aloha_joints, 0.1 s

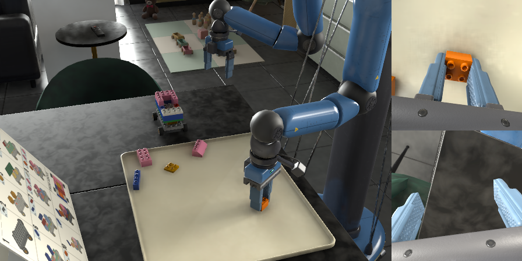R joints 29 -19 130 0 -111 -59, 283 -328 839, 1 -1 -100, -50 87 -1, 94. L joints 20 -8 108 0 -101 -74, 369 318 771, 0 0 -100, 81 58 0, 30. Torso joints 673. Base. Camera 747 1131 1542, -21 -82 -53, -97 26 -1
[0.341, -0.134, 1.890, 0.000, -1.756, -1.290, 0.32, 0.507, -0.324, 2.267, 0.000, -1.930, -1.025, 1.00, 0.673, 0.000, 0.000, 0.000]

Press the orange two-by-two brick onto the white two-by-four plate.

[0.342, -0.135, 1.890, 0.000, -1.755, -1.291, 0.00, 0.507, -0.324, 2.267, 0.000, -1.930, -1.025, 1.00, 0.673, 0.000, 0.000, 0.000]
